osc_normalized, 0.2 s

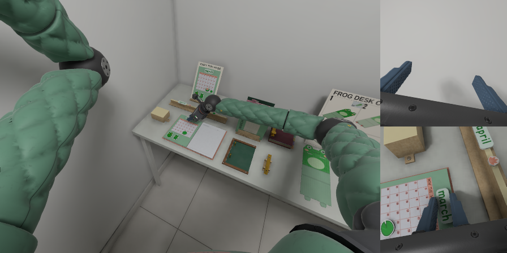R 858 -175 25, 40 48 -78, 77 -64 0, 23. L 472 376 999, 58 74 32, 73 -30 -62, 110. Base. Head -12 47. Camera 142 -20 748, 66 -14 -74, -21 -98 0

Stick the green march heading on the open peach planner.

[0.000, 0.000, 0.000, 0.000, 0.000, 0.000, 0.44, 0.000, 0.000, 0.000, 0.000, 0.000, 0.000, -1.00, 0.000, 0.000, 0.000, 0.000, 0.000]
